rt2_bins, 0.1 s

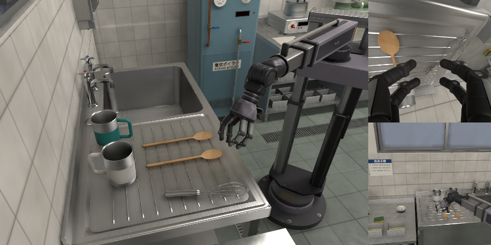R 792 -191 127, 58 -13 -80, 49 84 22, 39, tips 18 -30 146, 18 26 145, -18 26 145, -18 -26 145. Camera 1510 76 736, -69 -44 -57, -53 85 -1

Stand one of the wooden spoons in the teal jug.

0 115 115 125 132 132 121 162 128 128 128 128 128 128 128 128 128 128 128 128
